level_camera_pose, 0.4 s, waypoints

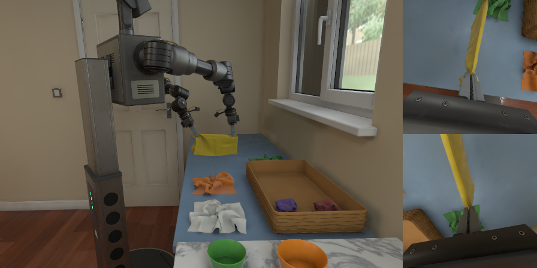R 187 335 1441, 15 99 -1, 3 0 100, 3. L -37 335 1448, 47 88 -2, -3 -1 -100, 3. Base. Camera 1299, 0 22 98, 100 2 0
R547584610515599499503500600003 L491584612547588498497499400003 B500500500

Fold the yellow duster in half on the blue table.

R547584610515599499503500600000 L491584612547588498497499400006
